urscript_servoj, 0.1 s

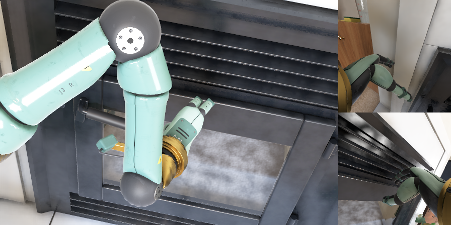R joints 146 40 -72 134 -58 96 33, 281 -429 583, 71 1 -70, 61 -51 61, 48, tips 13 9 104, 18 70 105, 3 70 105. L joints 156 6 82 137 92 84 14, 304 -5 698, 59 -48 -65, -65 -76 -3, 81, tips 13 10 103, 18 -89 104, 3 -89 105. Torso joints 271. Camera -289 -444 1195, 69 5 -72, 18 -98 10
servoj([2.5521, 0.6899, -1.2572, 2.3330, -1.0082, 1.6829, 0.5816]) # right
rq_move(102) # right
set_thumb([0.013, 0.009, 0.104]) # right
set_index([0.018, 0.070, 0.105]) # right
set_middle([0.003, 0.070, 0.105]) # right
servoj([2.7212, 0.1022, 1.4342, 2.3844, 1.6067, 1.4598, 0.2405]) # left
rq_move(0) # left
set_thumb([0.013, 0.010, 0.103]) # left
set_index([0.018, -0.089, 0.104]) # left
set_middle([0.003, -0.089, 0.105]) # left
set_torso([0.271])

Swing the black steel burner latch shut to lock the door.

servoj([2.4788, 0.8848, -1.0431, 2.3512, -0.9696, 1.7353, 0.1704]) # right
rq_move(98) # right
set_thumb([0.013, 0.008, 0.104]) # right
set_index([0.018, 0.071, 0.105]) # right
servoj([2.7194, 0.0963, 1.4313, 2.3850, 1.6036, 1.4589, 0.2471]) # left
